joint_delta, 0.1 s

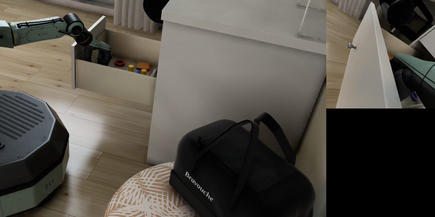R joints 30 -13 104 7 -54 -17, 452 -168 370, -1 -5 -100, 96 -27 1, 23, tips 20 35 148, 31 77 150, 7 77 149, -14 52 68. Torso joints 320. Camera -809 -1072 1271, 75 34 -58, 48 -87 11

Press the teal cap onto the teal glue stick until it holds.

R500500500500500500514t500493500i500507500m501507501r500496508
